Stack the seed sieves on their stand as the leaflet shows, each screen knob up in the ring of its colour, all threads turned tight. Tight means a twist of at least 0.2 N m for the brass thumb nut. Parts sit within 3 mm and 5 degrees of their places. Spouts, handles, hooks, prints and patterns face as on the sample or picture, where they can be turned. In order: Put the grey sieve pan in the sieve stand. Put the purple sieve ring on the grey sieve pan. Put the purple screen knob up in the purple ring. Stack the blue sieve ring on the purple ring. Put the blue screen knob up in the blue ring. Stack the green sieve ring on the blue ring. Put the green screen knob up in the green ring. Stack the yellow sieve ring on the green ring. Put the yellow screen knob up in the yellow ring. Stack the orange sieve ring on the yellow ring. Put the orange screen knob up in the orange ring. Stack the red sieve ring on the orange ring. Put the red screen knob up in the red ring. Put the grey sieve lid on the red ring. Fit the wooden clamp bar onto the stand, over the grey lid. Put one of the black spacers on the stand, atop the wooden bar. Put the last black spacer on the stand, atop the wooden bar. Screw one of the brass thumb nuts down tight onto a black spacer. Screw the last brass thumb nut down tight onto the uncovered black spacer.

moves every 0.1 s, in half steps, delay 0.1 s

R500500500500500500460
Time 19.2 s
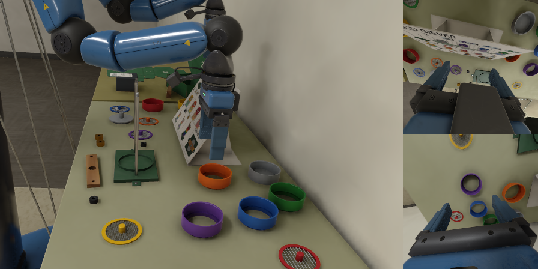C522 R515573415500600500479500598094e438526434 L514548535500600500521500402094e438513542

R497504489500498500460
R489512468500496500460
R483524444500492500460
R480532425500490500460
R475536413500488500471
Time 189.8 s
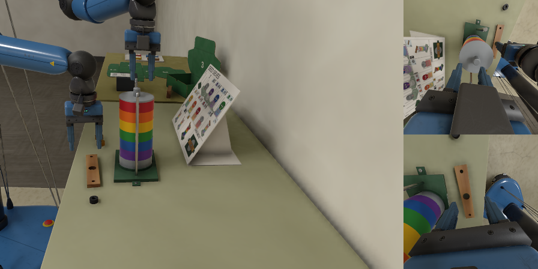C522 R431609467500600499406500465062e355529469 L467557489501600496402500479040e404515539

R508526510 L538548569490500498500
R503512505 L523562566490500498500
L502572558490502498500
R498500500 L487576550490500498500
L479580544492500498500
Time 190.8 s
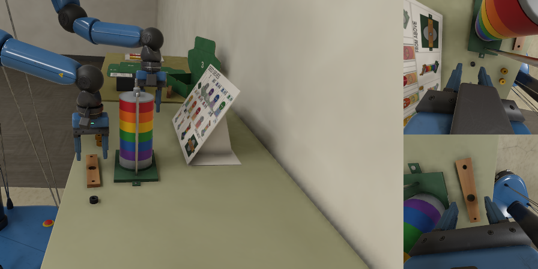C522 R433614468500600500406500467062e358527469 L466596517504598478402499480040e389528560

L476554523
L483538516496500499500
L492518506
L497504503
hold
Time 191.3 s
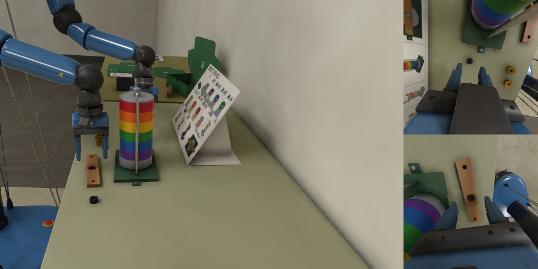C522 R433614468500600500406500467062e358527469 L461607522505596474402500480040e385530562

hold
R500520498
R500540498
R500542498 L500500500
R500534500500502500460
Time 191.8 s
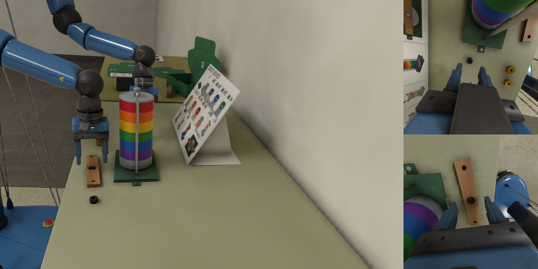C522 R433620468500600500406500467062e362526469 L461606522505597474402500480040e385530562

R500524500500502500460
R500514500500500500460
R500504500
R498500501500500500460
R498500500500500500460
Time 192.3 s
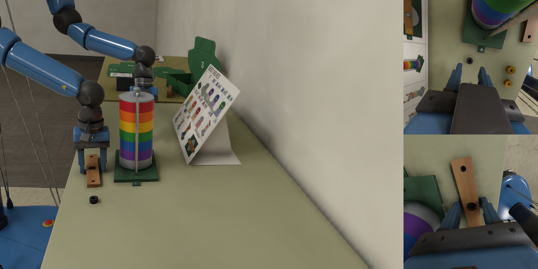C522 R433625468500600500406500467035e365524469 L461607522505597474402500480040e385530562

R500500500500500500490
R500500500500500500490
R500500500500500500490
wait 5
R500480500
R500460502499500498500
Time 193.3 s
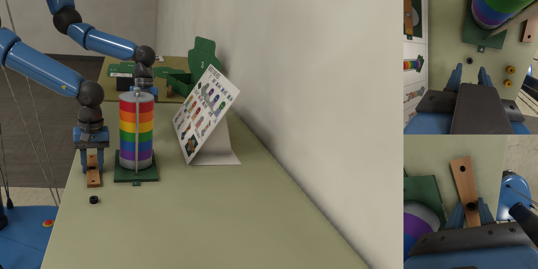C522 R433624468499600500405500467034e364525469 L461607522505597474402500480040e385530562

R498440501
R493424502
R491412502500502502500
R491406504500504502500
R497402505
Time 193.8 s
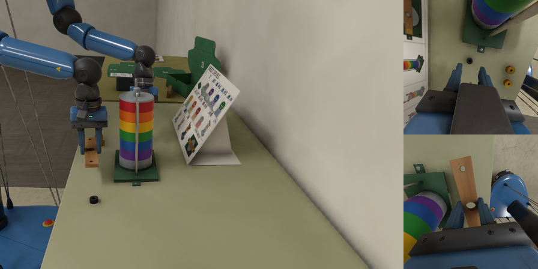C522 R432604469501600499405500468034e352530469 L461606522505597474402500480040e385530562

R502402509502504500500
R510402511
R517404513500504502500
R529406516500504502500
R540412521500504500500
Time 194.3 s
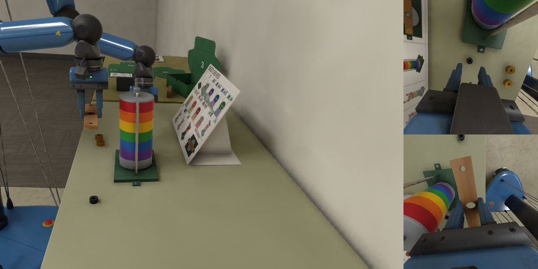C522 R434578471500600500404500472034e356528470 L461607522505597474402500480040e385530562

R554422524500504500500
R566432525500506500500
R576446527500506500500
R581460529500504500500
R570474524500504500500
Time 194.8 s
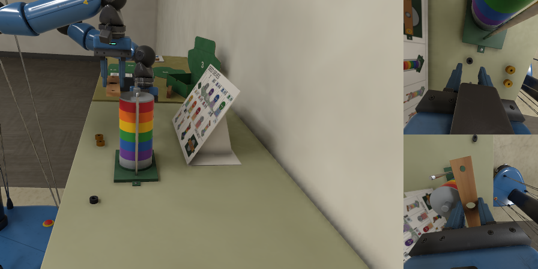C522 R451559478500600500403500476034e376518474 L461607522505597474402500480040e385530562

R553486518500504498500
R532496510
R516500504
R504500501500502500500
hold
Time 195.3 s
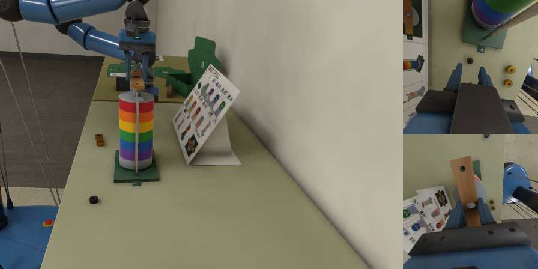C522 R462557482500600500402500478034e383512475 L461607522505597474402500480040e385530562

hold
hold
R500506500
R500514498
R499516498
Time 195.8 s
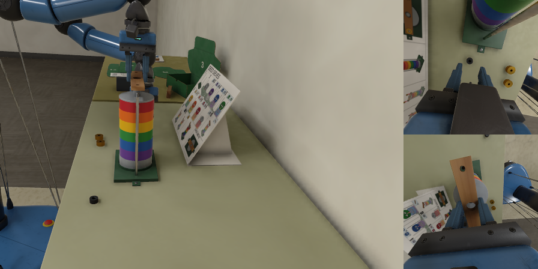C522 R462558482500600500402500479034e383512475 L461607522505597474402500480040e385530562

R499514498
R500508500
hold
hold
R500504500
R500512500
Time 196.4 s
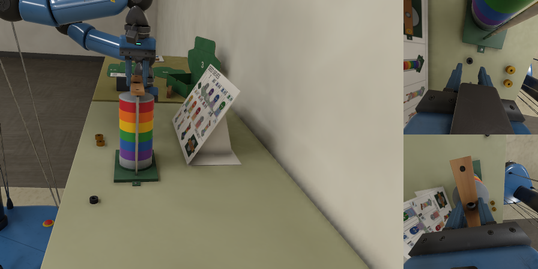C522 R462561482500600500402500479034e383512475 L461607522505597474402500480040e385530562

R500514500
R500512500
R500508500
hold
hold
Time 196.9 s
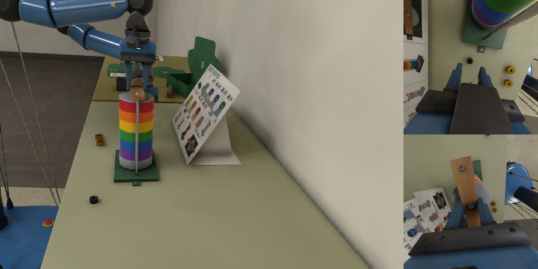C522 R462564482500600500402500479034e383512475 L461607522505597474402500480040e385530562

hold
R498508500
R498516500
R500518500
R500514500
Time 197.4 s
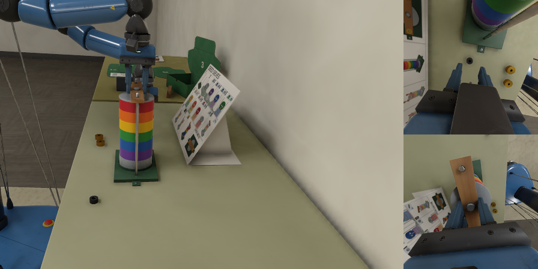C522 R462567482500600500402500479034e383512475 L461607522505597474402500480040e385530562

hold
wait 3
R500502502500500500520
hold
hold
R500500500
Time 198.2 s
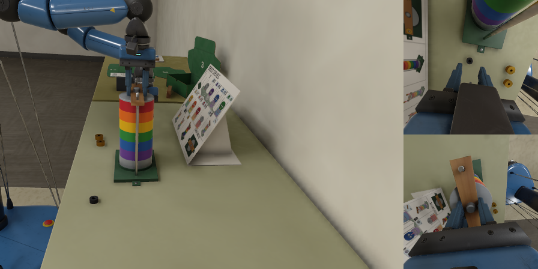C522 R462568482500600500402500479047e383512475 L461607522505597474402500480040e385530562

hold
hold
R500490500
R500474500
R500462500
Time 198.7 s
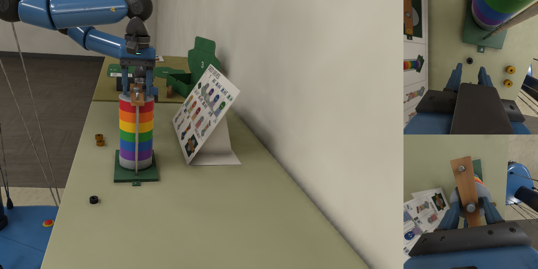C522 R462565482500600500402500479054e383512475 L461607522505597474402500480040e385530562

R500456500
R489458487498492500492
R470468465494482499500
R452492445490476498500
R440516429488472497500
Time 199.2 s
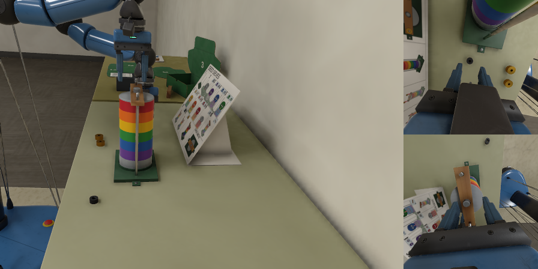C522 R457557475502600496405501468047e378516473 L461607522505597474402499480040e385530562

R439538423486472497500
R449554423487472495500
R467566426487472495500
R483576428489472493500
R493582430489472493500
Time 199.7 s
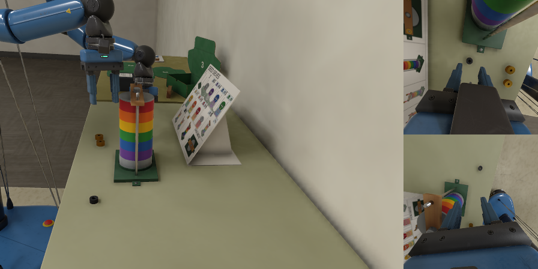C522 R445574452511598486419500441046e361526467 L461606522505597474402500480040e385530562

R499584432489472493500
R504584435490472491500
R505586439490472489500
R504588443492474490500
R505592448492474490500
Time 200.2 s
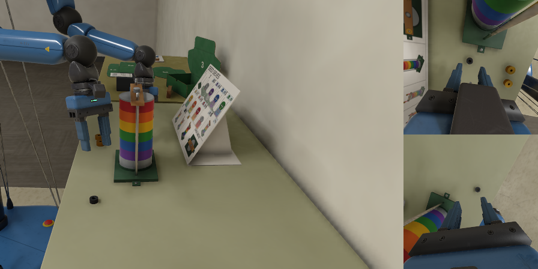C522 R446596436521596482435500424046e356528463 L461607522505597474402500480040e385530562

R506584458494478492500
R506570477496484493500
R504548491497492495500
R501524496499496498500
R500508500
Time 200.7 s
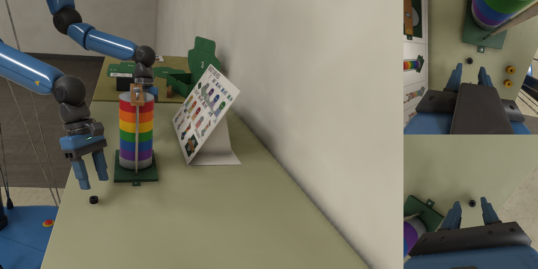C522 R447613430529594482446500416046e359527460 L461607522505597474402500480040e385530562

hold
hold
hold
hold
R500520500
R502540499
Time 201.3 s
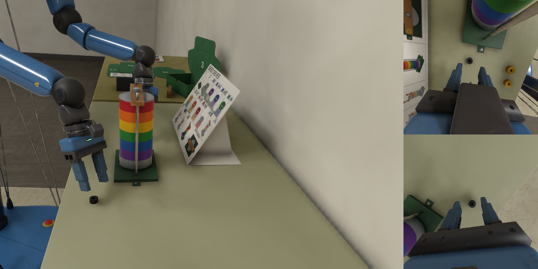C522 R447614430529594482446500416046e360526460 L461607522505597474402500480040e385530562

R502542499
R500534500500500498460
R498524500500500500460
R500514500500500500460
hold
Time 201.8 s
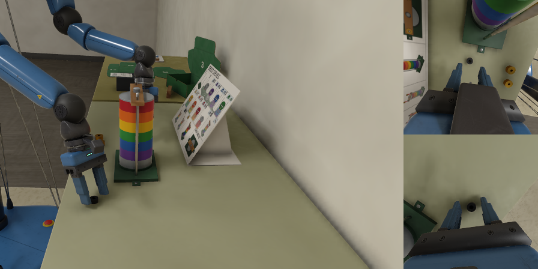C522 R447623430529594482446500416040e367522458 L461607522505597474402500480040e385530562

R498500501500500500467
hold
R500500500
hold
hold
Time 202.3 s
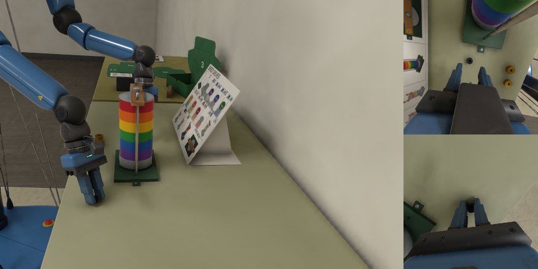C522 R447624430529594482446500416020e367522458 L461607522505597474402500480040e385530562

hold
R500480500
R500458500
R500436506498504500500
R505420512498506500500
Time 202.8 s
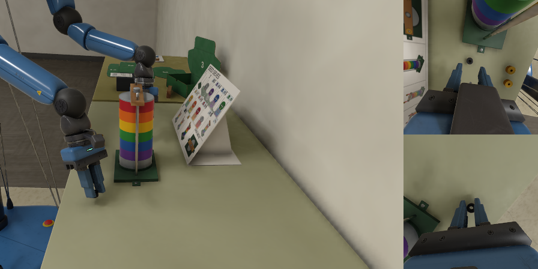C522 R447615430529594481445500416020e360526460 L461607522505597474402500480040e385530562

R514408520500508500500
R522402526500508500500
R527400532500508500500
R527400534501510502500
R528402538501510502500
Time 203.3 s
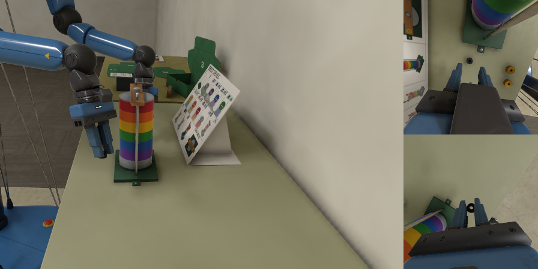C522 R453588438527594479439500421020e358527464 L461607522505597474402500480040e385530562

R531404541500510500500
R532406543500512500500
R533408550500512500500
R535416558500510500500
R536426563500510500500
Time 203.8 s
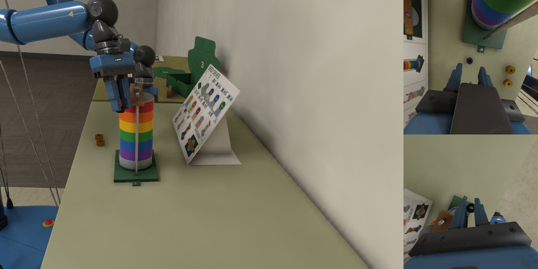C522 R462563451525594476431500427020e368523468 L461607522505597474402500480040e385530562

R530448559500510500500
R524472551500508500500
R514490533500506500500
R507498514
hold
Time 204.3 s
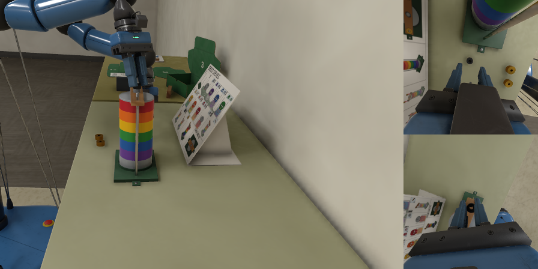C522 R467556462523594474426500432020e375518473 L461607522505597474402500480040e385530562

hold
R500500500
hold
R500502500
R500508498
R501514496
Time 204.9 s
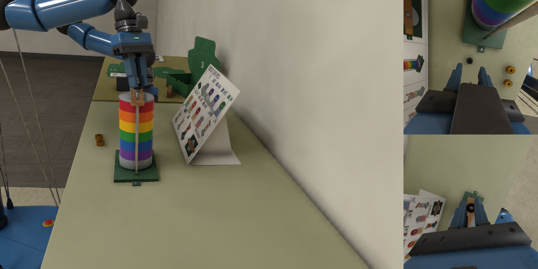C522 R467557462523594474426500432020e375518473 L461607522505597474402500480040e385530562

R500516498
R500516500
R500516500
R500516500
R500516500
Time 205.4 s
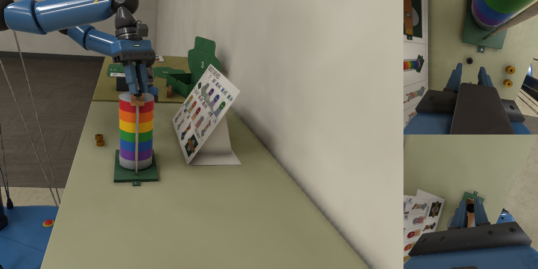C522 R468561462523594474426500432020e375518473 L461607522505597474402500480040e385530562

R500516500
hold
hold
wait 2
R498500501502500500518 L500500500500500498500
R500498502 L500502498500500498506
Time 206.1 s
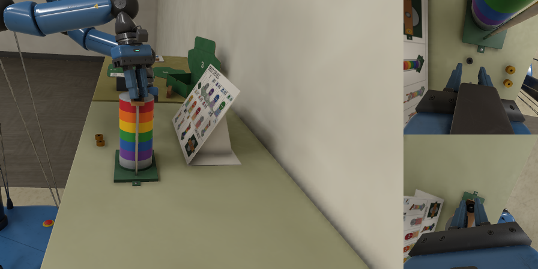C522 R468563462523594475426500432020e375519472 L461607522505597474402500480040e385530562

R500486500 L501510494
R500472500 L503520488
R500464500 L504526484500498500500
R494464500 L506526485
R465478508505502505500 L504518491
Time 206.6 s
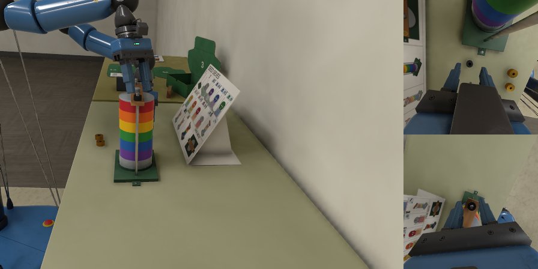C522 R467557462523594475426501432038e375518472 L462611519506597475402500479046e388528560

R432498516510502511500 L501508496
R411520517512500511500
R401536514512500511500 L498498500
R402548512512500511500
R406554511512502511500
